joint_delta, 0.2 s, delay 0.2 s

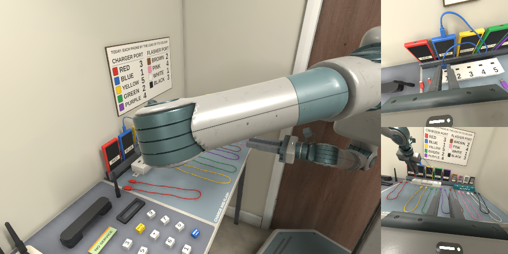R joints -4 5 -77 123 -73 -67 -123, 372 133 113, 96 28 -10, 28 -96 1, 26. L joints 79 69 -101 114 -148 61 84, 660 471 105, 65 21 -73, 31 -95 -1, 15. Torso joints 728. Base. Camera 7 814 569, 64 -61 -46, -69 -72 -1

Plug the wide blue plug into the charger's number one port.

R500500500500499500500500 L446480502487408504582485 B500500500
